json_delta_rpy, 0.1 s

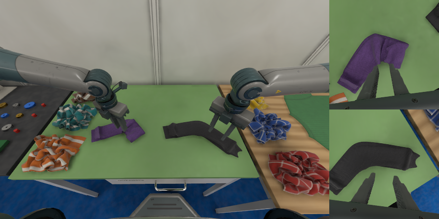R 412 -229 909, 0 -1 -100, -70 -72 0, 49. L 460 208 881, 3 -1 -100, -42 -91 0, 29. Base. Head 0 48. Camera 134 0 1372, 67 0 -75, 0 -100 0

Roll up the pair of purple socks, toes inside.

{"right": {"position": {"x": 1.2, "y": 13.8, "z": 0.2}, "rotation": {"roll": 0.1, "pitch": 0.2, "yaw": 0.1}, "grip": 0.35}, "left": {"position": {"x": 0.5, "y": 9.8, "z": 0.7}, "rotation": {"roll": -1.1, "pitch": 0.6, "yaw": 2.9}, "grip": 0.18}}
